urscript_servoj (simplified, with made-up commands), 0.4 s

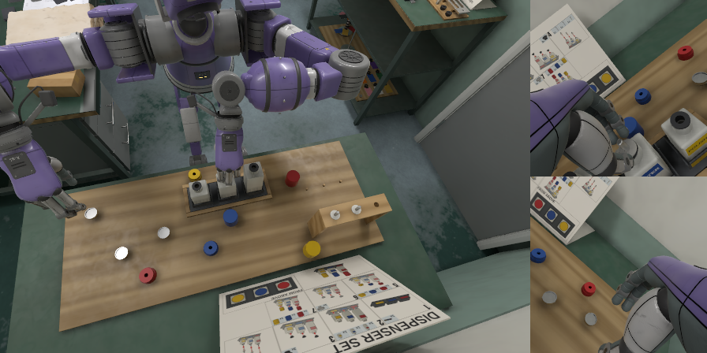R joints 147 78 -86 112 90 -81 26, 486 -320 239, 0 1 -100, 98 18 0, 50, tips 15 14 125, 24 79 125, 7 79 125, -10 40 66. L joints 134 31 -86 125 67 -87 87, 463 1 153, 0 -5 -100, -99 15 -1, 19, tips 15 -30 124, 23 -64 125, 6 -64 125, -10 -40 66. Torso joints 345. Base. Camera 767 -14 766, -39 17 -90, 26 96 7
right: servoj([2.5729, 1.3607, -1.5077, 1.9553, 1.5790, -1.4056, 0.4452])
right: rq_move(123)
right: set_thumb([0.015, 0.014, 0.125])
right: set_index([0.024, 0.079, 0.125])
right: set_middle([0.007, 0.079, 0.125])
right: set_ring([-0.010, 0.040, 0.066])
left: servoj([2.3342, 0.5492, -1.4998, 2.1839, 1.1636, -1.5167, 1.5140])
left: rq_move(204)
left: set_thumb([0.015, -0.030, 0.124])
left: set_index([0.023, -0.064, 0.125])
left: set_middle([0.006, -0.064, 0.125])
left: set_ring([-0.010, -0.040, 0.066])
set_torso([0.345])
set_base([0.000, 0.000, 0.0000])

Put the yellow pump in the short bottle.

right: set_middle([0.007, 0.078, 0.125])
left: servoj([2.3854, 0.7052, -1.4627, 2.1074, 1.2637, -1.4676, 1.2861])
left: rq_move(203)
left: set_index([0.024, -0.065, 0.125])
left: set_ring([-0.010, -0.040, 0.065])
